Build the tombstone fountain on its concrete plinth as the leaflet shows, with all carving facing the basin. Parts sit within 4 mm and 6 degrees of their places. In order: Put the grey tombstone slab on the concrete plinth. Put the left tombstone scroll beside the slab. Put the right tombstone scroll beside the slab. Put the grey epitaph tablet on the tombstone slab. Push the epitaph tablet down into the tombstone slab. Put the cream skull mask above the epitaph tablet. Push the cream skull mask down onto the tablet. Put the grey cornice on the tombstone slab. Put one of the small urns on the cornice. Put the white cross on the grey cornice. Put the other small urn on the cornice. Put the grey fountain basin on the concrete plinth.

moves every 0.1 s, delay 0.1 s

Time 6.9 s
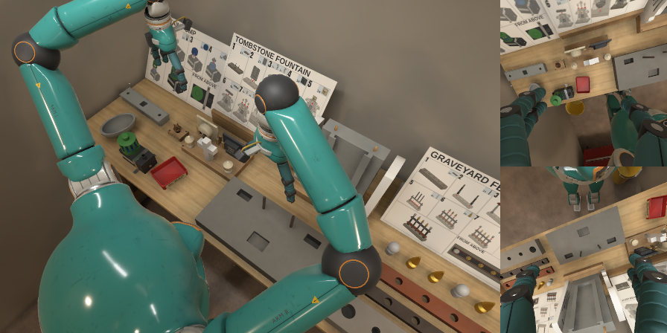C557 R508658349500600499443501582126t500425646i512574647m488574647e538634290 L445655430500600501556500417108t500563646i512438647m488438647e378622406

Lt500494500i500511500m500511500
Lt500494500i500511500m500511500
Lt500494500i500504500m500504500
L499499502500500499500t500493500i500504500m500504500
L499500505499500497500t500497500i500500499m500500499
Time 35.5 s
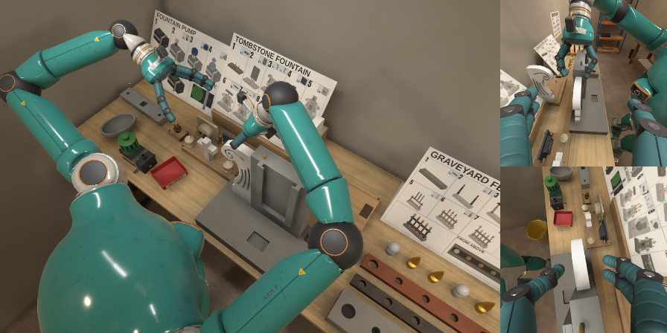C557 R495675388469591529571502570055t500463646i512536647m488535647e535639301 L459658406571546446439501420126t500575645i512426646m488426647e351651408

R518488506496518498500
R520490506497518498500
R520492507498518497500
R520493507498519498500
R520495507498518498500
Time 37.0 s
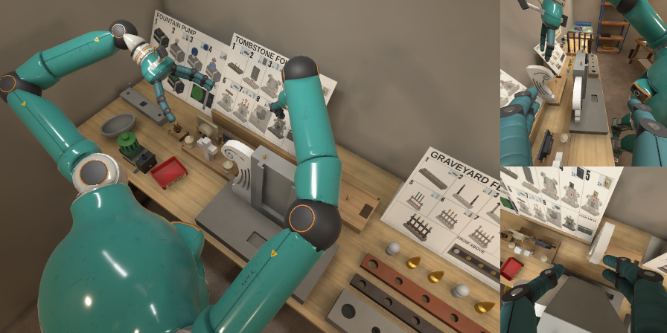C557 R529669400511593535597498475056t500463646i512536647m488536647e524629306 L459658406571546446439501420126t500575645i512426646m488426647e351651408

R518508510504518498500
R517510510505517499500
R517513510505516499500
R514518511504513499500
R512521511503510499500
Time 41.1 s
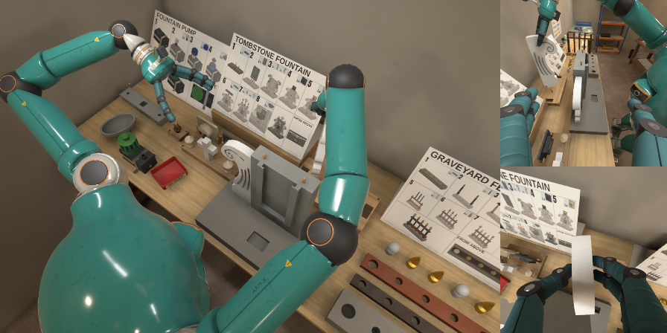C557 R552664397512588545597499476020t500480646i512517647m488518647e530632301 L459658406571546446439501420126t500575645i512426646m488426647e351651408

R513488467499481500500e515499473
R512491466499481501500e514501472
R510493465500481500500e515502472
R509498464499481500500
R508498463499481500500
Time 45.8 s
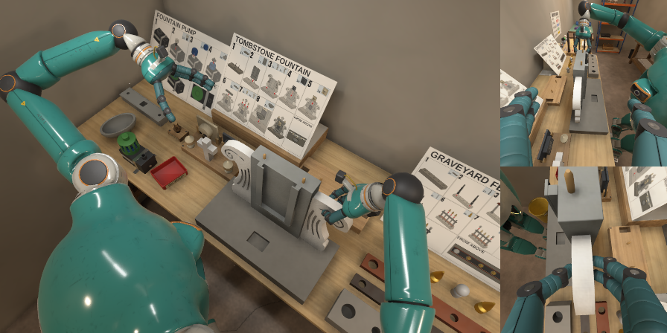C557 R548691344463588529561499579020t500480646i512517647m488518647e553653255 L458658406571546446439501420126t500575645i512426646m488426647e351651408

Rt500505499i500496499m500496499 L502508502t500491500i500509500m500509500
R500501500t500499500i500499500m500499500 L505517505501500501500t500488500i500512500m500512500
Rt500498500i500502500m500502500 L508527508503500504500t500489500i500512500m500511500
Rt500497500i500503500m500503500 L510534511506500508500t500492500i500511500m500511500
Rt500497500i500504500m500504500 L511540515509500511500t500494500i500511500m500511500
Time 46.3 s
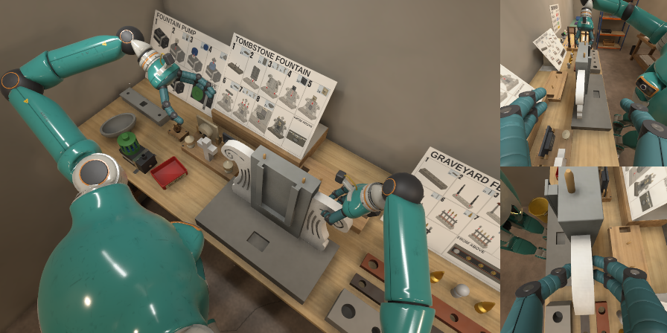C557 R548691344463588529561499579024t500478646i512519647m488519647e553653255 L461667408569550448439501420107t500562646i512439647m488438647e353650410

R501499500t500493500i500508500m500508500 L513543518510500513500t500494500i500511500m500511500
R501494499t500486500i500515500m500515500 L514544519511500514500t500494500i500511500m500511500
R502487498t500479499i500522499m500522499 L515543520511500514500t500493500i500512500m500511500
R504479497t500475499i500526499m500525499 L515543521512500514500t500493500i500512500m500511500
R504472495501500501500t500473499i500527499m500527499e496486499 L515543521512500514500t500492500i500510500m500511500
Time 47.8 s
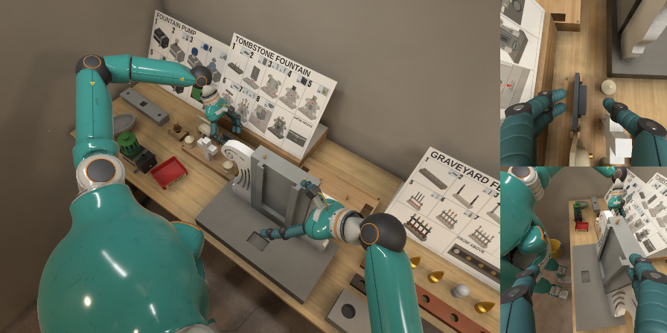C557 R516668330443564552567499574126t500425645i512574647m488574647e545648228 L481729433535590474438502422054t500537645i512466646m488466646e390658432

R470537503505501508500
R481542508503500504500
R491540510
R497534509e506509508
R500525506e504506506 L500500500
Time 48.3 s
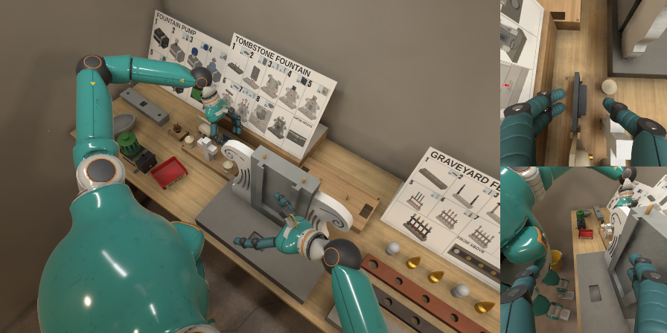C557 R504687333438554557568500573126t500425645i512574647m488574647e546656224 L481729433535590475438502422055t500537645i512465646m488465646e390658433

R500517504
R501510502
hold
hold
hold
L503507501t500495500i500505500m500505500
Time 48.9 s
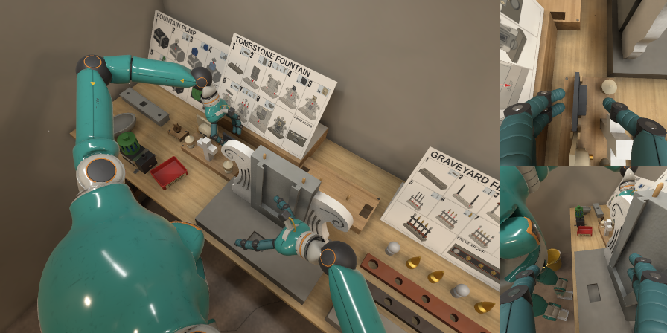C557 R504693335438554557568500573126t500425645i512574647m488574647e547659226 L481729433535590475438502422055t500537645i512465646m488465646e390658433

L505515501
L506522500499499500500t500495500m500505500
L506524499t500495500i500505500m500505500
L504521498t500495500i500505500m500505500
L503515498t500495500i500505500m500505500
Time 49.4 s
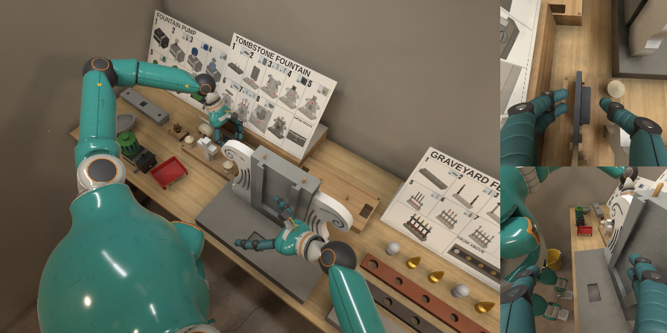C557 R504693335438554557568500573126t500425645i512574647m488574647e547659226 L484737433535590474439501421044t500531645i512470646m488470647e393661434

L501508499t500495500i500505500m500505500
Lt500495500i500504500m500505500
Lt500495500i500504500m500505500
Lt500495500i500504500m500505500
Lt500495500i500504500m500505500
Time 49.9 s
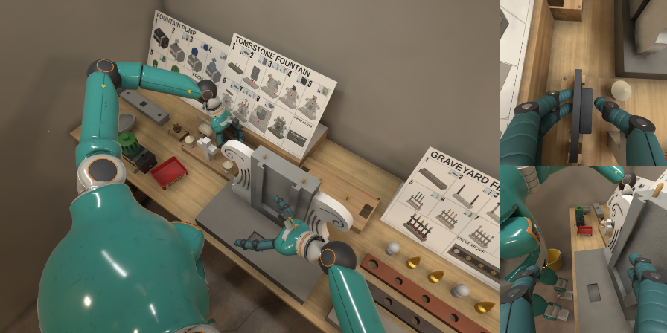C557 R504693334438554557568500573126t500425645i512574647m488574647e547659226 L484741432536590474439502421029t500524645i512477646m488477646e395663434

Lt500495500i500504500m500505500
Lt500495500i500504500m500505500
Lt500499500i500501500m500501500
Lt500496498i500502499m500503498
Lt500493497i500505498m500506498
L500499500t500491497i500506498m500507498
L501493500t500492497m500507498
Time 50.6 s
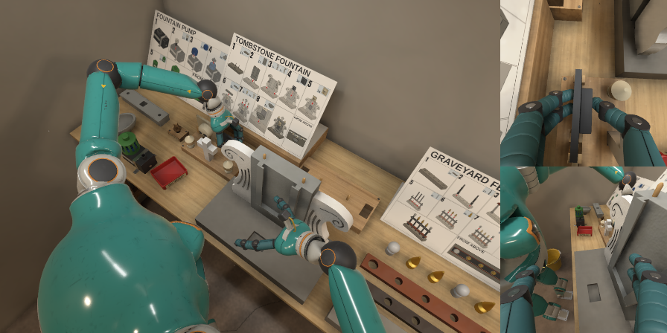C557 R504693335438554557568500573126t500425645i512574647m488574647e547659226 L484741432536590474439502421020t500518645i512481646m488481647e395663434

L501485500t500492497i500506498
L500475500500500499500
L501467499
L507459495
L515455489
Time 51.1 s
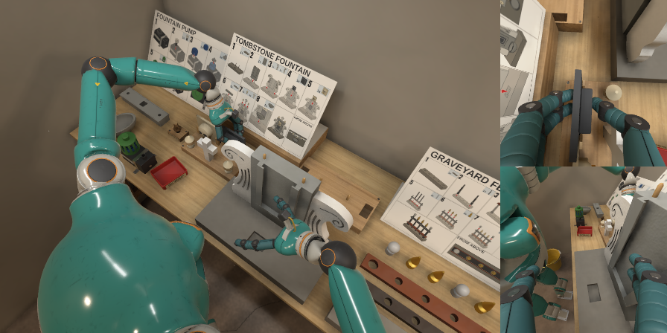C557 R504693335438554557568500573126t500425645i512574647m488574647e547659226 L485729432536590474439502421020t500518645i512481646m488481647e392660433

L521454484e512487500
L523454480e518487500
L524454478e519488500
L524452478e521486499
L523456477e525488499
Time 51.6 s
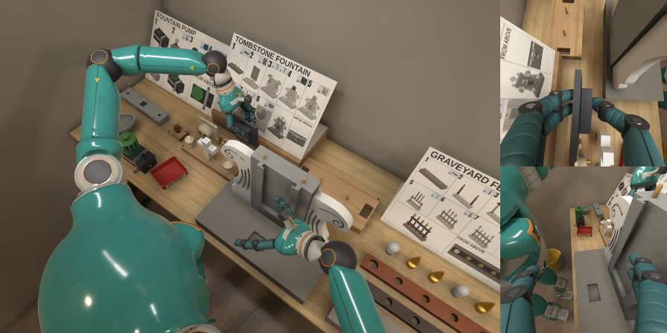C557 R504693335439554557568500573126t500425645i512574647m488574647e547659226 L496704422536590474439502421020t500518645i512481646m488481647e399653433

L523455476500500501500e526487498
L523455474e527485496
R500500499 L522456472499500501500e527483494
L520455471e527482492
L519458470e526480490
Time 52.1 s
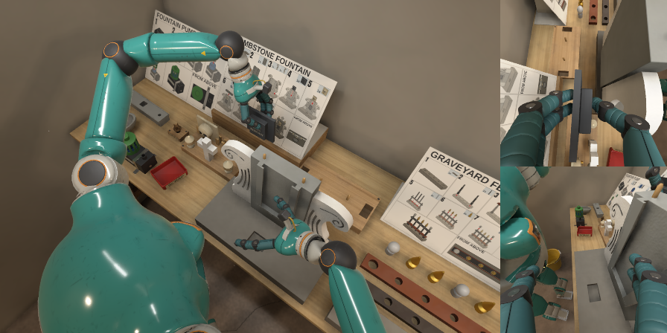C557 R504693334438554557568500573126t500425645i512574647m488574647e547659226 L507681408535590474439501421020t500518645i512481646m488481647e413645431

L518458467500499500500e527480488
L517460465e527481487
L515462462e527480485
L513465459e525480483
L511467456e523480481
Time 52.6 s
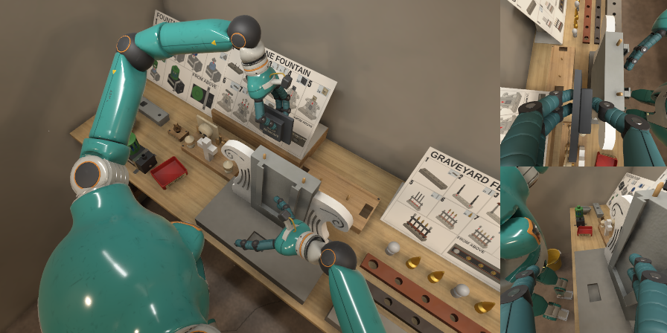C557 R504693334438554557568500573126t500425645i512574647m488574647e547659226 L515659389535590474439500420020t500518645i512481646m488481647e427635424

L509472453e520480480
L506481452e517482481
L502489452
L499498459
L499511471
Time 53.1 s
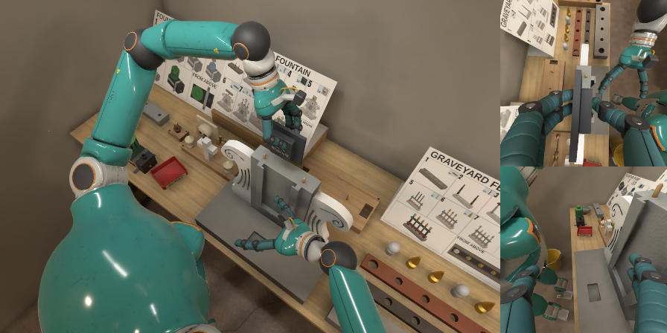C557 R504693334438554557568500573126t500425645i512574647m488574647e547659226 L518649363535590474439501421020t500518645i512481646m488481647e437625414

L499515485
L500515495
L500509500
hold
hold
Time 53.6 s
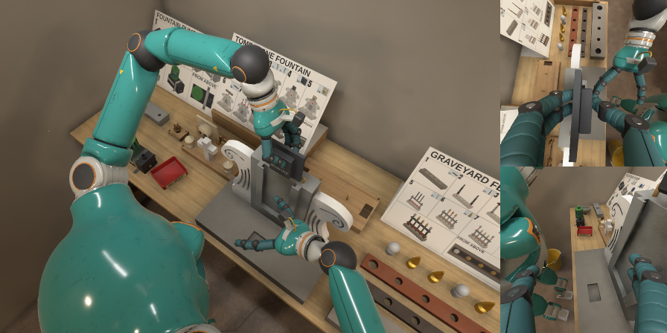C557 R504693334438554557568500573126t500425645i512574647m488574647e547659226 L518655358535590474439500420020t500518645i512481646m488481647e439626413

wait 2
R501500502 L498501500
R503500503 L496502498501501501500
R504500504500501501500 L495503498
R504500504 L496503497502501501500
R504499503 L497504499
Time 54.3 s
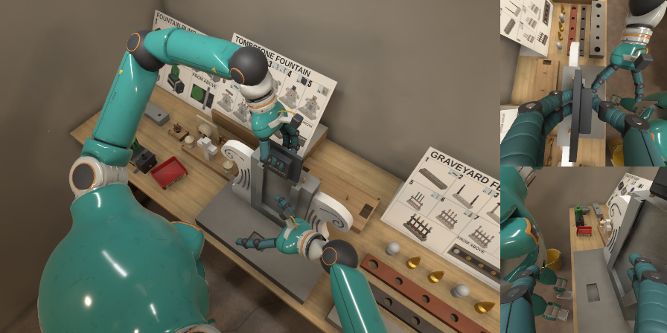C557 R505693335438554558568500573126t500425645i512574647m488574647e548659227 L516656357534591474439501421020t500518645i512481646m488481647e439626414

R503499503 L499504499m500508497
R503500504 L500505500
R504500504 L500506500
L500506500
L500505500
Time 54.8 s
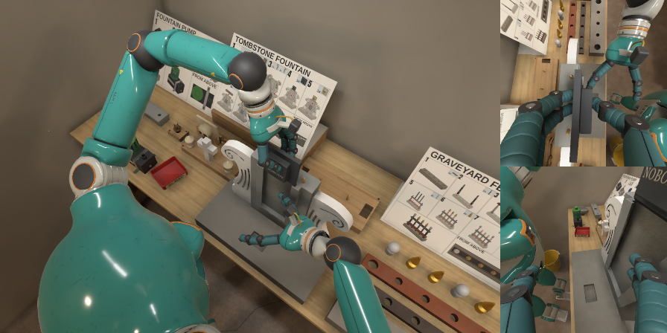C557 R507693337438554558569500573126t500425645i512574647m488574647e549660228 L515658357533591475438501421020t500518645i512481646m488482646e439626414

L500505500
L499505500
L499505500
L500505500e498500501
L500506500e498500501
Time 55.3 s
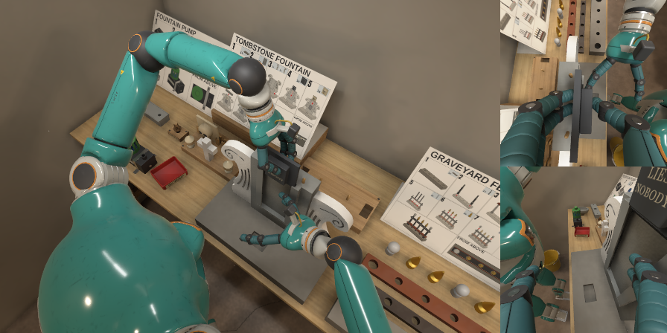C557 R507693337438554558569500573126t500425645i512574647m488574647e549660229 L515661357533591475438501421020t500518645i512481646m488482646e439627415

L500505500e498500501
L500506501
L500505500
L500506500
L500506500
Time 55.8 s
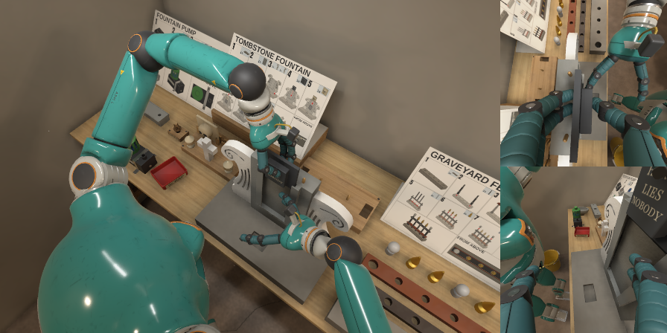C557 R507693337439554558569500573126t500425645i512574647m488574647e549660229 L516665357533591475438501421020t500518645i512481646m488482646e438628415

L500506500
L499505500
L499505500
L500505500
L500505500
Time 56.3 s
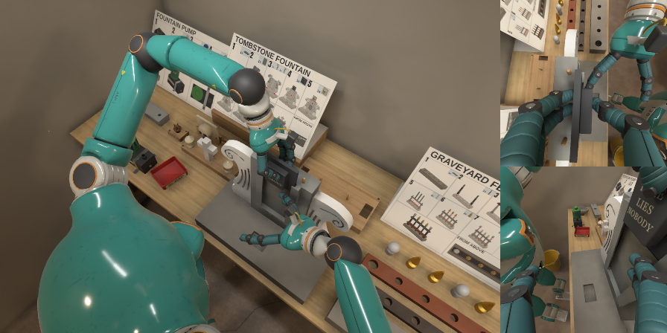C557 R507693337438554558569500573126t500425645i512574647m488574647e549660229 L515668357533591475438501421020t500518645i512481646m488482646e438629416

L500506499
L500506500
L500505500
hold
L500501500
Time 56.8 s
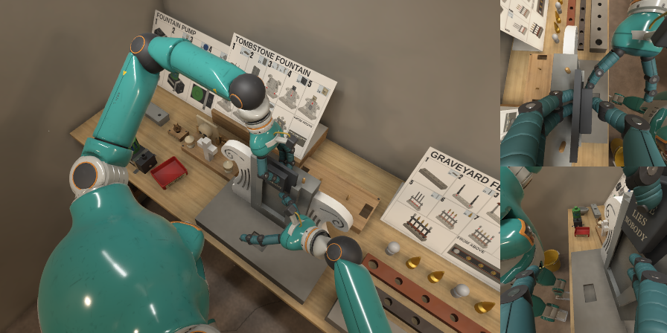C557 R507693337438554558569500573126t500425645i512574647m488574647e549660229 L516671357533591475438501421020t500518645i512481646m488482646e438630417

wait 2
Lt500494498i500505499m500506498
L500498500t500498500i500502500m500502500
Lt500501500i500499500m500499500
R500501500 Lt500502500i500498500m500498500
R500506500 Lt500503500i500496500m500497500
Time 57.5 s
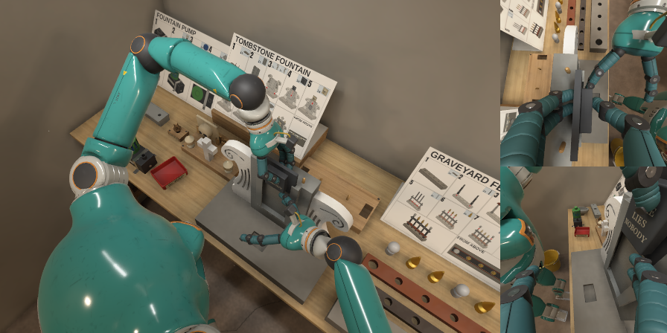C557 R507693337439554558569500573126t500425645i512574647m488574647e549660229 L516671357533591475438501421022t500520646i512480647m488480647e438630417

R499512500501501500500 L499499500t500504500i500496500m500496500
R498520500501502500500 L499494501t500512500i500488500m500489500
R498526501500503500500i500500499 L497487502t500519500i500481500m500481500
R498531501500503500500 L495477503t500517500
R498535501500503500500e502510501 L491472507
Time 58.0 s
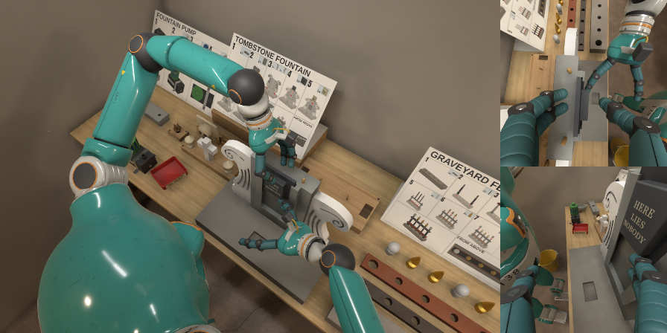C557 R506702338440553560571501570126t500425645i512574647m488574647e549663228 L515667357533591475438501421052t500535646i512465647m488466647e438630417

R498536500500503499500 L481479519
R498536500500503499500 L471490532t500502500e463503515
R498536501500503500500 L466502540e456510519
R498535501500503500500 L465508542499500500500e456515518
R499532501500503499500 L467514542e456518516
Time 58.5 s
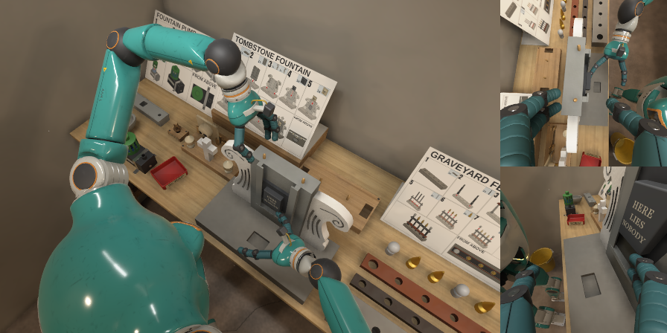C557 R505722338443553563575501566126t500425645i512574646m488574647e550670229 L502661372534591475438502421066t500542646i512459647m488459647e424630422

R498529500500502499500 L469518542e456518512
R499522500500502500500 L471520542e458517508
R498516499 L472522542e459517505
R495508494i500500501 L472522542
R491503488 L473525542500500500500
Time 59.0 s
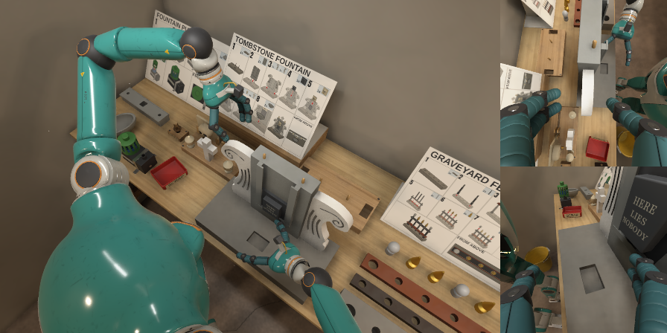C557 R504734338445553565577501564126t500425645i512574646m488574647e551677231 L486671395534591475438501421066t500542646i512459647m488459647e400639428

R486492484 L474526542
R484481484 L475527541
R489467489 L475528541
R495456495e493471489 L475530540
R499451500500500500500 L475531540
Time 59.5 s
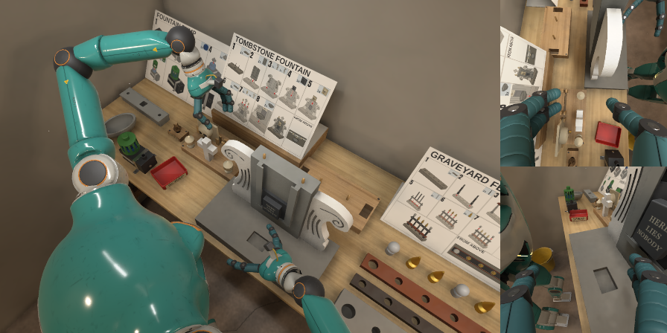C557 R498724331446553565577500564126t500425645i512574647m488574647e549670225 L473685418534590475438501421066t500542646i512459647m488459647e382647427

R501451503 L476531539
R503452506 L476533538
R503453508 L476534537
R502458509 L477535536
R501465510 L477536535
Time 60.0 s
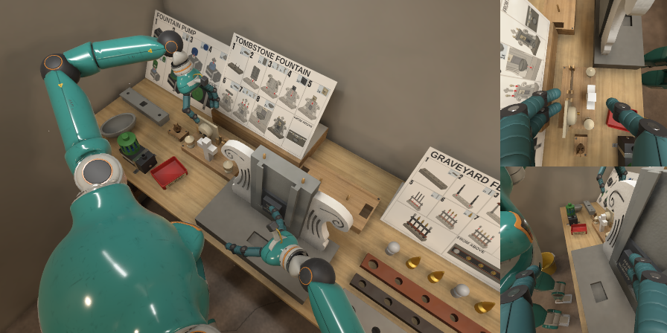C557 R499698334446554565577500564126t500425645i512574647m488574647e545658222 L461703439534590474438501421066t500542646i512459647m488459647e373650424

R499475509e501490508 L479539531501500500500
R499485508e501491508 L481541527
R500493505e501496505 L487539518
L493535510
L499526504
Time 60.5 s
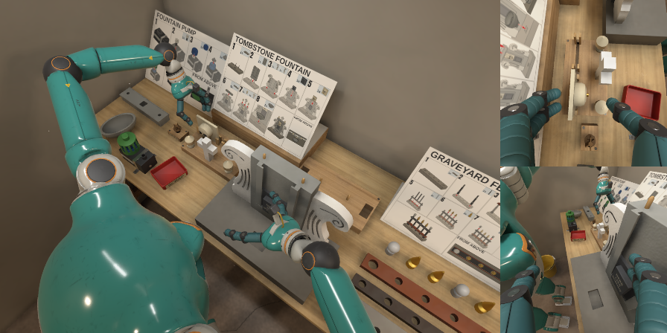C557 R499689337446554565577501564126t500425645i512574647m488574647e546653226 L452724453535590474438501421066t500542646i512459647m488459647e373653425

L502518499
L501510498
hold
L500500500
hold
L501501500t500496500i500504500m500504500
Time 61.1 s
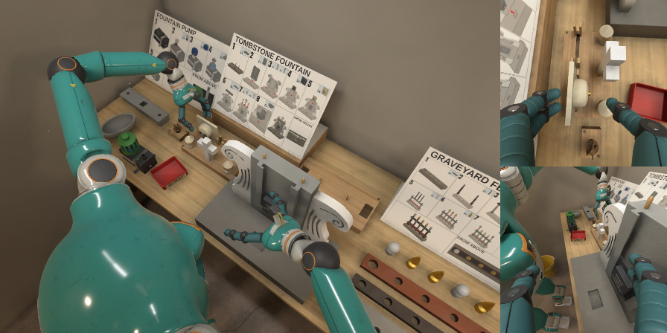C557 R499689337446554565577500564126t500425645i512574647m488574647e546653226 L452730453535590475438502421066t500542646i512459647m488459647e374654426

L505506501t500495500i500505500m500505500
L509513501t500495500i500505500
R500500500 L510520500t500495500i500505500m500505500
L508523499t500495500i500505500m500505500
L505520498t500495500i500505500m500505500e509503504
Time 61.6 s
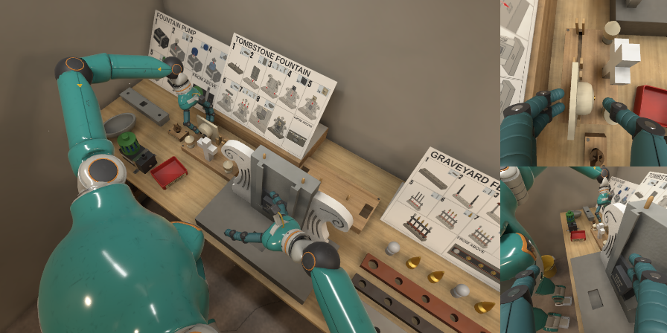C557 R499689337446554565577501564126t500425645i512574647m488574647e546653226 L456737453534590475438501421054t500536646i512465647m488465647e378656428

L503515498t500494500i500505500m500505500
L502508499t500494500i500505500m500506500
Lt500494500i500505500m500506500
Lt500494500i500505500m500506500
Lt500494500i500505500m500506500
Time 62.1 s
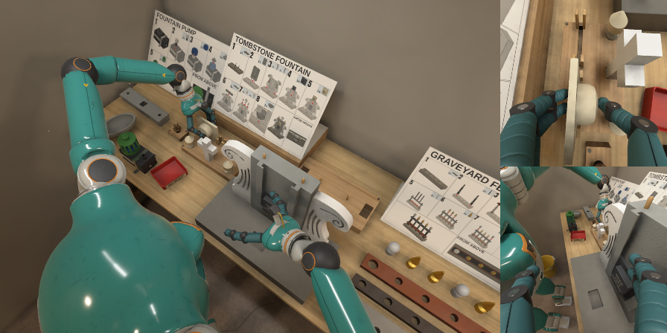C557 R499689337446554565577500564126t500425645i512574647m488574647e546653226 L457742452535590475439502421038t500528646i512472647m488473647e381658430

Lt500494500i500505500m500506500
Lt500499500i500505500m500501500
Lt500496499i500502500m500503499
Lt500492497i500503499m500506498
Lt500489496i500505498m500508497
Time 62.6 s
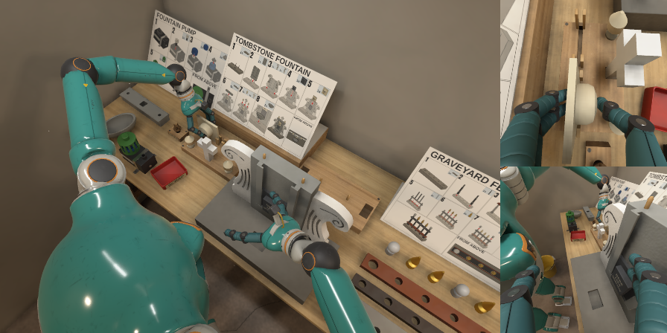C557 R499689337446554565577501564126t500425645i512574647m488574647e546653226 L457742452535590475439502421033t500525646i512475647m488476647e381658430

Li500506498
R500499500 L500499500i500507498
R499496499498501501500 L500493500
R498492498496503501500 L501485500
R497489498493505502500 L501475500
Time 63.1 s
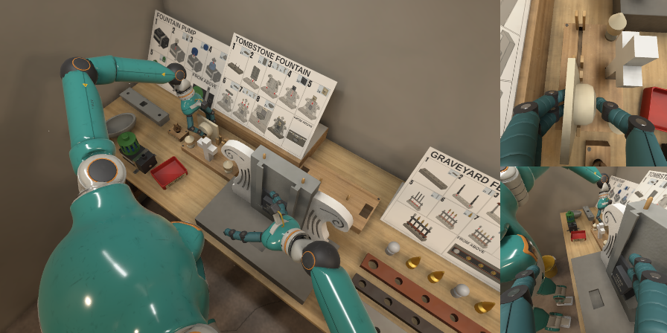C557 R499688337446554564578502563126t500425645i512574647m488574647e546653226 L457741452535590475438502421032t500524645i512475647m488475647e380657430

R496489499490506503500 L501467499
R497489503488507504500 L508461494
R499490507487508504500 L516458487499500500500
R498495509488508503500 L523457480
R497501509490507502500 L526457477
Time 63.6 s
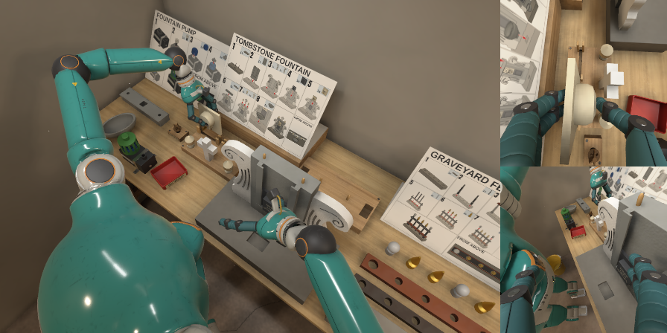C557 R498683338451564559584519550126t500425645i512574647m488574647e545646230 L461721448535590475439501421032t500524645i512475647m488476647e377654427

R496504506493506501500 L528458475
R498505503495504501500 L528458474
R499504501 L528459473
L528460472e518490503
L528461472
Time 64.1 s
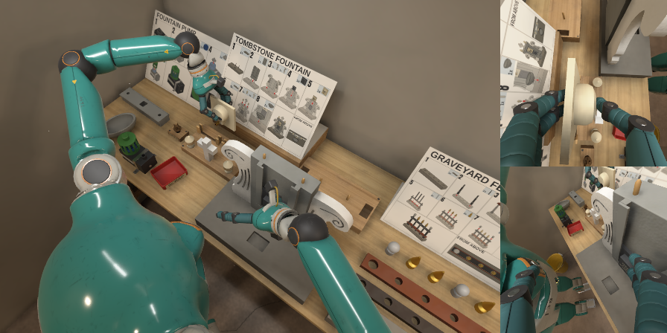C557 R497685341453569556587525542126t500425645i512574647m488574647e546643236 L475699434534590475438501421032t500524645i512475647m488476647e383651429

L528461471
L527462470499500500500
L527462469499500500500
L527463467
L526464465e530483497
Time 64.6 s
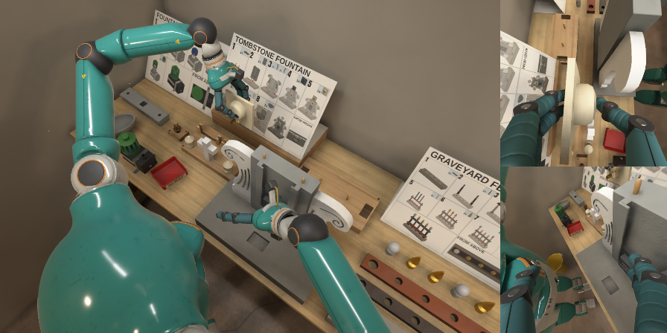C557 R497685341453568556587525542126t500425645i512574647m488574647e546643236 L489679418534590474438501421032t500524645i512475647m488476647e396645430

L525465464499500500500e530482495
L525466463e530482493
L524469462e532481491
L523469460
L522471457
